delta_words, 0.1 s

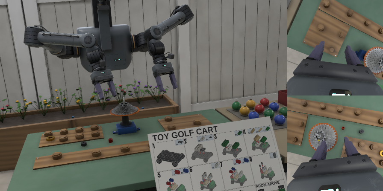R -196 398 1414, 28 84 -47, -83 -4 -55, 56. L 97 398 1491, 22 88 -43, -89 0 -46, 68. Base. Camera 581, -2 28 96, 100 6 0

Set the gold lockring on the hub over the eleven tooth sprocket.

R left 54 down 3 near 13 tipaway 4 ccw 5 tipleft 4 L right 0 tipaway 0 B500500500
